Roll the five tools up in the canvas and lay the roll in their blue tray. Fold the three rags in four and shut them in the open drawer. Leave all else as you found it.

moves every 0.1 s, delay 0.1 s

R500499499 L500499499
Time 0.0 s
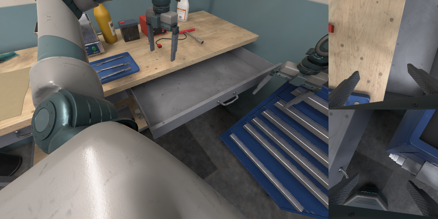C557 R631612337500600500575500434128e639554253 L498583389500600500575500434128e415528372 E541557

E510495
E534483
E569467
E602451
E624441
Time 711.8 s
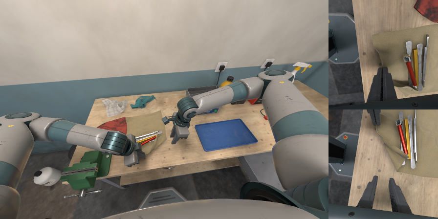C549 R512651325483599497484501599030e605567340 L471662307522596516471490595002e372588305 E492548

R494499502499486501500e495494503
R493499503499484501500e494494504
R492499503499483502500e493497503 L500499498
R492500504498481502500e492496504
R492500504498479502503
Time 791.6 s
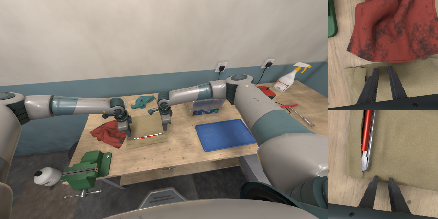C549 R501670359500600499478501598027e581576347 L441670346500600499477501597025e372569310 E492548

R498500511501500500500 L499499511
R498498509501500500500 L499498510
R499495508501500500503 L499496509
R500489507 L499489507
R500482506 L500482506501500500503
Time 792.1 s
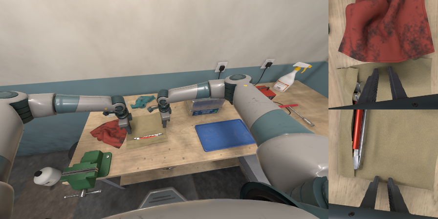C549 R500670363500600500478500598026e579576347 L441670351500600500477500597025e374569311 E492548

R500475506 L500475506
R499472505500500500504 L500472506500500500503
R499473505e499483503 L500473505
R500478503 L500477503
R500485502 L500485502
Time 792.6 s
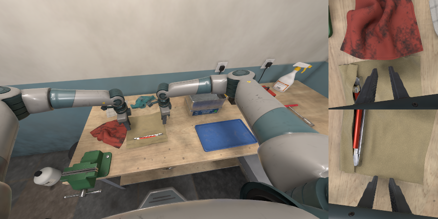C549 R499661366500600500478500598030e580571348 L440661354500600500477500597030e373564311 E492548

L500492500
hold
hold
hold
R502499490500500500495 L501499489500501500496e500498500
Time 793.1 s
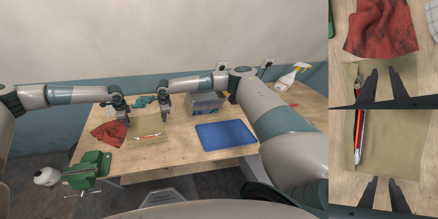C549 R499657367500600500478500598030e580568349 L440657355500600500477500597030e373562311 E492548

R504499479500500500490 L503499479501501500491
R506499467 L504499468
R507499460500500500495 L506498462501500500486
R508499457 L506498458
R508499456500500500496 L506499458500500500481
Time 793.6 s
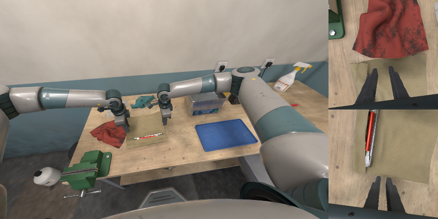C549 R501657357500600501478499598015e582568348 L441657345500600501478499598028e370561309 E492548

R507499458 L505500460
R506501461e504502499 L505501463e495502495
R506505464 L505505465
R506510466499500500496 L505509467499500500496
R506514469 L505514470
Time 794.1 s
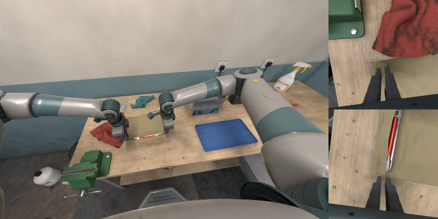C549 R503657342500600501478499598011e585569348 L443658331500600501478499598011e367562306 E492548

R505517474 L504517475
R504517482 L503517483
R502517490 L502517491
R501516495 L502516496
R501516498 L501516498
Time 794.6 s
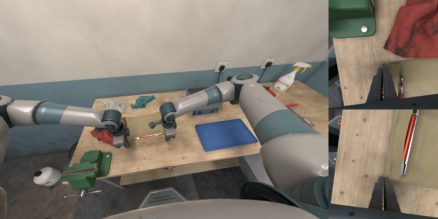C549 R505665333500600500478500598004e586575347 L444665322500600500478500598003e367568305 E492548

R501515498 L501515499
R501512499 L500512499
R500507500 L500507499
L500503499
hold
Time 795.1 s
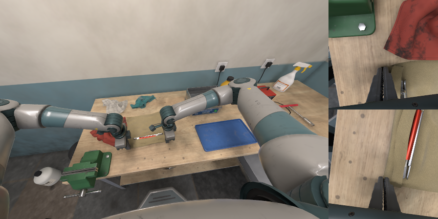C549 R505670333500600500478500598004e585579346 L445670322500600500478500598003e368572305 E492548

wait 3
R500499501 L500499502
R500499505 L500499505e502495503
R499499508 L499499508
R499499511 L499499510
R498499512 L499499511
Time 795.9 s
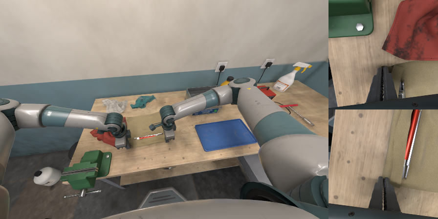C549 R505671334500600500478500598004e585579346 L444671323500600500478500598003e368571306 E492548

R498499513 L499499513
R498499514 L499499513
R498499515 L499499514
R498499515 L498499514
R498499515 L498499514
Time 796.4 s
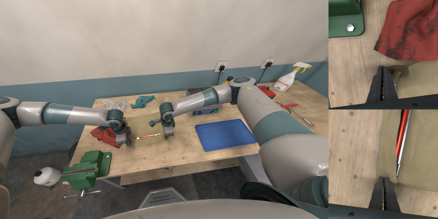C549 R504671339500600500478500598004e585578346 L444671328500600500478500598003e369570307 E492548

R498499515 L498499515
R498499515501500500497 L499498514
R498499515 L499498514
R498499514501500500507 L499499513
R497499514e495496502 L498499514
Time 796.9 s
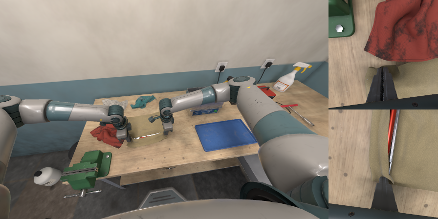C549 R503671346500600500478500598000e584577346 L443671334500600500478500598003e370570308 E492548

R497499514 L498499514
R497499514500500500497 L498499514
R498499514 L498499514
R498499514500500500505 L498499514
R499499514 L498499514
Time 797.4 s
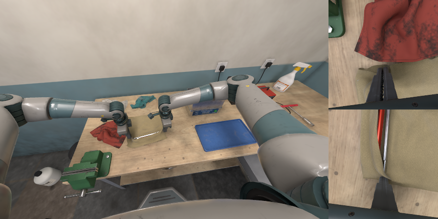C549 R501671352500600500478500598000e582576347 L442671341500600500478500598003e371569309 E492548

R498499514 L498499513
R498499513 L498499513e505497505
R498499512 L498499513
R498499511500500500504 L498499512500500500504
R498498511 L498498511
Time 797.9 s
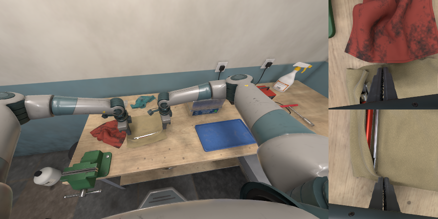C549 R500670358500600500478500598004e580576347 L441670347500600500478500598003e373568310 E492548

R498497510500500500505 L498497510501500500506
R498495509 L499494509
R498492509501500500504 L499492509501500500504
R498489509 L499488509
R498486509500500500504 L499486509500500500504
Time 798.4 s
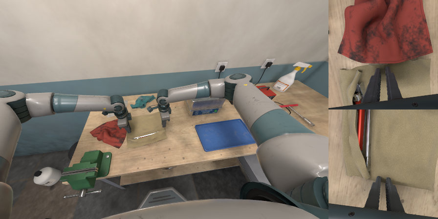C549 R500669363500600500478500598014e579575348 L440669351500600500478500598013e373567311 E492548

R498484508 L499484508
R498483508500500501504e498490502 L498484508500500500504
R498484507e498489502 L498484507
R499485506501500500504 L498485506500500500504
R499487505 L499487505
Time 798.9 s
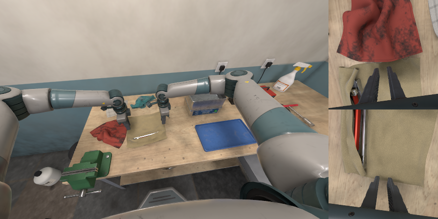C549 R498664366500600500478500598022e578571348 L439664355500600500478500598021e373564311 E492548

R499489503 L500489503
R499493502 L500493502
hold
hold
hold
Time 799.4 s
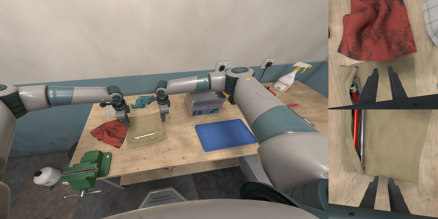C549 R498660369500600500478500598026e577569349 L439660357500600500478500598025e373562311 E492548

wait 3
R499498495500503501497
R498497491501507502500
R496496488502512502500
R495495486503515502500
R494495484504517502500
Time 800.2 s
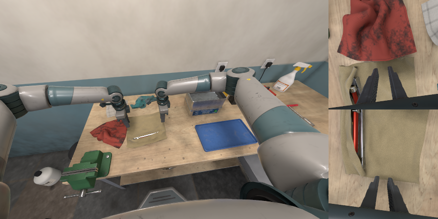C549 R497659367499600501484498599023e578569349 L439660357500600500478500598025e373562311 E492548

R494494483504518503497
R493494481505519503500
R493494481504520504500
R492494480504521504500
R492494480504521504500e497504500
